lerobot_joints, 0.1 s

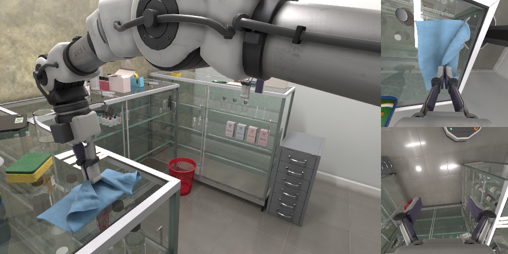R joints 145 0 99 0 -46 0, 564 -248 1178, 0 0 -100, 0 100 0, 96. L joints 104 0 36 3 -81 102, 698 238 1056, -23 -5 -97, -95 -22 24, 1. Torso joints 789. Camera 275 469 1346, 55 -75 -36, -79 -61 5
{"right_j1.pos": 145.1, "right_j2.pos": -0.1, "right_j3.pos": 98.6, "right_j4.pos": 0.0, "right_j5.pos": -46.3, "right_j6.pos": 0.0, "right_grip.pos": 100, "left_j1.pos": 104.1, "left_j2.pos": 0.0, "left_j3.pos": 36.3, "left_j4.pos": 2.8, "left_j5.pos": -80.9, "left_j6.pos": 102.1, "left_grip.pos": 1, "t1.pos": 788.6}

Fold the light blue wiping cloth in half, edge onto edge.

{"right_j1.pos": 145.1, "right_j2.pos": -0.1, "right_j3.pos": 98.6, "right_j4.pos": 0.0, "right_j5.pos": -46.4, "right_j6.pos": 0.0, "right_grip.pos": 100, "left_j1.pos": 103.7, "left_j2.pos": 0.1, "left_j3.pos": 35.8, "left_j4.pos": 2.8, "left_j5.pos": -79.5, "left_j6.pos": 103.0, "left_grip.pos": 0, "t1.pos": 788.8}
